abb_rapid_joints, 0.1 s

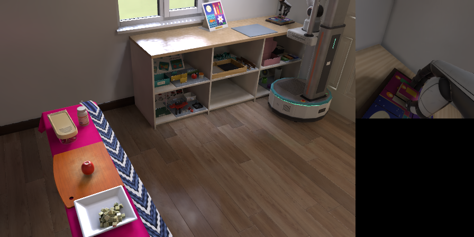R joints 8 34 93 -63 63 88, 670 -213 69, 0 1 -100, 9 -100 -1, 35, tips 22 37 177, 33 93 178, 9 93 178, -14 61 79, -31 60 72. Torso joints 486. Base. Camera -2009 2561 1005, 74 -39 -54, -46 -89 1
MoveAbsJ [8.3,34.0,92.9,-63.2,62.8,88.1], vmax, fine, tool0;
g_MoveTo 34.7;
Set_thumb [21.8,37.1,176.9];
Set_index [33.4,92.7,178.3];
Set_middle [9.0,93.4,177.9];
Set_ring [-14.2,61.2,79.2];
Set_little [-31.4,59.8,72.2];
Set_torso [485.6];
Set_base [0.0,0.0,0.0];

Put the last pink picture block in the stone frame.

MoveAbsJ [6.8,34.5,93.4,-67.4,64.7,91.5], vmax, fine, tool0;
g_MoveTo 19.8;
Set_thumb [23.2,48.1,174.8];
Set_index [32.8,87.0,177.4];
Set_middle [8.8,89.3,176.7];
Set_ring [-14.4,61.5,78.5];
Set_little [-30.8,59.8,72.5];
